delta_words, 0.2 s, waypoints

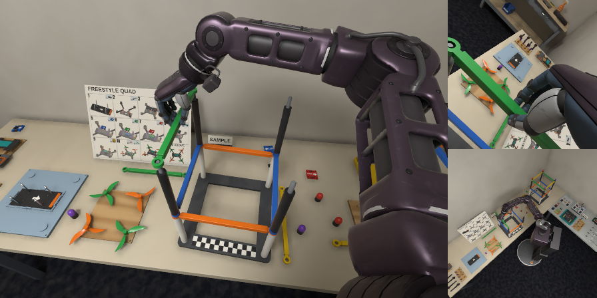R -107 316 380, 0 100 -1, -100 0 3, 9, tips 13 26 105, 18 49 105, 3 47 105, -10 46 102, -23 48 92. Base. Head -23 47. Camera 1480, 0 73 68, 100 0 0

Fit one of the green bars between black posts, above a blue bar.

R down 6 close 9t498515495i499495498m501494497r500498499l500500500 B500500500 E500501
